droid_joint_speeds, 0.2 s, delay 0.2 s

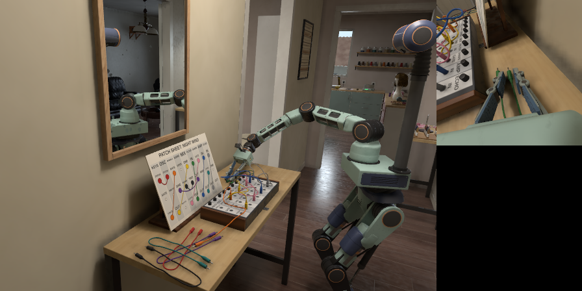R joints 53 81 50 74 7 39 78, 686 -61 822, 44 68 -58, 84 -54 0, 24. Torso joints 360. Base. Camera 622 1502 1450, 8 -96 -28, -99 -9 3

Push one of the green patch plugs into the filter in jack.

[0.00, 0.00, 0.00, 0.00, 0.00, 0.00, 0.00, 1.00, 0.000, 0.000, 0.000, 0.00]
